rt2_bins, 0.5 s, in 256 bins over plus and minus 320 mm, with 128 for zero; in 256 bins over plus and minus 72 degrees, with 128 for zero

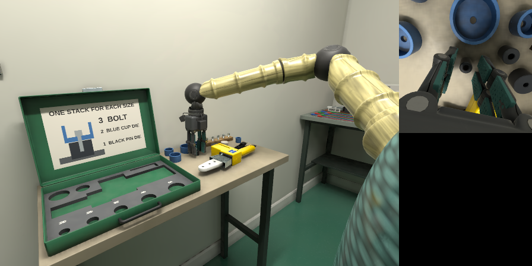R 724 -432 830, 0 0 -100, -26 -97 0, 36. Base. Camera 202 214 1142, 59 -76 -28, -79 -61 -2

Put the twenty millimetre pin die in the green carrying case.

0 128 128 128 128 128 129 255 128 128 128
